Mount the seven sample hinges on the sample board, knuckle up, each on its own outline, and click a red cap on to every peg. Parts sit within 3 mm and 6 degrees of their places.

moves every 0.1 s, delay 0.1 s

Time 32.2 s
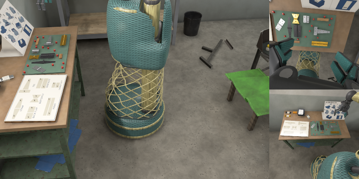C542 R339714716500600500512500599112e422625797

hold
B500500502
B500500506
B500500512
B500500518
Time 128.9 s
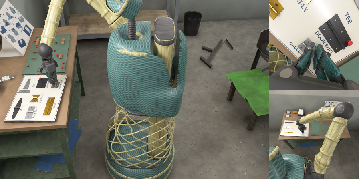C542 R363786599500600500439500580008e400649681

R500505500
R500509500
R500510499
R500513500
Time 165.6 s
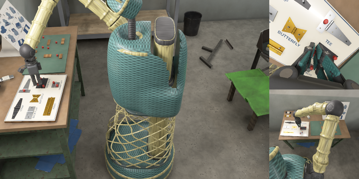C542 R343779583500600500462500593008e394651668

R500500462500500500500e492505470
R500501465
R499502469
R500502474
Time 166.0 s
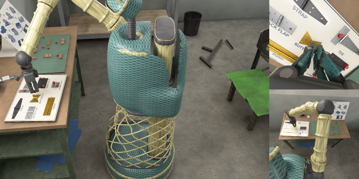C542 R342779567500600501462499593008e391653653

R500504481
R500506487
R500508493
R500508498
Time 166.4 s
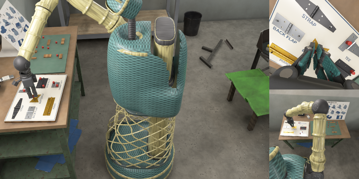C542 R342781559500600501462499593008e389655645

hold
hold
hold
hold
R500503500
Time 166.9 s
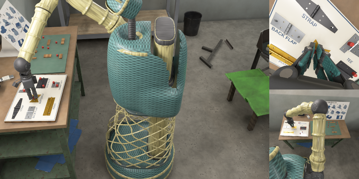C542 R342783559500600500462500593008e389655644

R500505500e496505502
R500507499e496506501
R500507500e497504499
Re499501499
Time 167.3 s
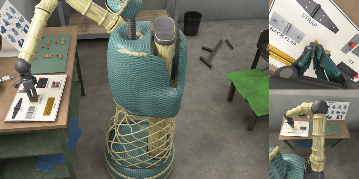C542 R342785559500600500462500593008e388657644

hold
hold
R500505500
R500509499
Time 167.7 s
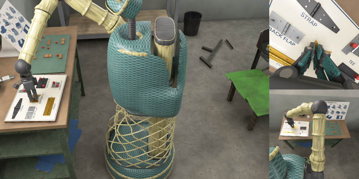C542 R342786559500600500462500593008e387657644

R500511499
R500513500
R500514500
R500513500
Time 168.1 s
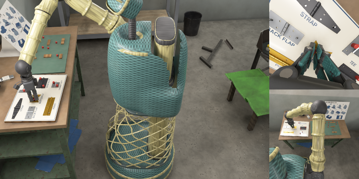C542 R342787559499600500462499593008e387658643

R500509500
R500504500
R500500500
R500498500
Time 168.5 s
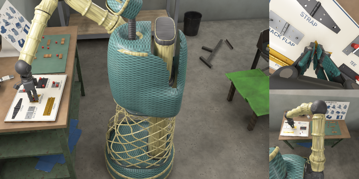C542 R342787559500600500462500593008e387658643

R500497500
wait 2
R500497499500500500512
hold
R500497500
